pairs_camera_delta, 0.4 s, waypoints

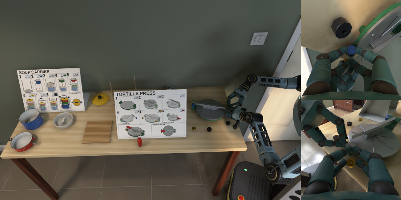R 538 36 1391, -64 77 -7, -67 -51 54, 0, tips 19 -4 130, 19 9 131, -19 19 131, -19 -18 131. L 513 86 1349, -23 -7 97, -84 -50 -23, 15, tips 18 17 130, 19 -14 130, -19 -5 131, -19 4 131. Base. Camera 1080, -4 -70 -71

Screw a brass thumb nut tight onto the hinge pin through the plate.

R: position x=+0 y=+0 z=+0 thumb thumb_x=+0 thumb_y=+1 thumb_z=-1 index index_x=+0 index_y=-4 index_z=-2 middle middle_x=+0 middle_y=-4 middle_z=-1 ring ring_x=+0 ring_y=+5 ring_z=-1 | L: position x=+1 y=-1 z=+2 grip=-14 thumb thumb_x=-1 thumb_y=-26 thumb_z=-14 index index_x=+3 index_y=+38 index_z=-27 middle middle_x=+0 middle_y=+38 middle_z=-31 ring ring_x=+0 ring_y=-38 ring_z=-32 | base forward=+0 left=+0 turn_left=+0.0
